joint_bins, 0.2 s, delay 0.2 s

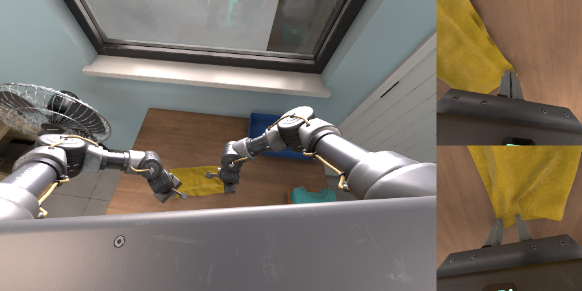R joints 57 2 -124 79 -49 -27 75, 345 -62 14, 0 0 -100, 100 4 0, 27. L joints 51 26 -114 94 -48 -36 18, 321 196 19, 0 0 -100, -73 68 0, 2. Torso joints 937. Base. Camera 115 -3 854, 48 -3 -88, -6 -100 0

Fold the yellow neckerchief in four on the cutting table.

128 128 128 129 127 128 129 63 128 128 128 127 129 128 127 39 128 128 128 128
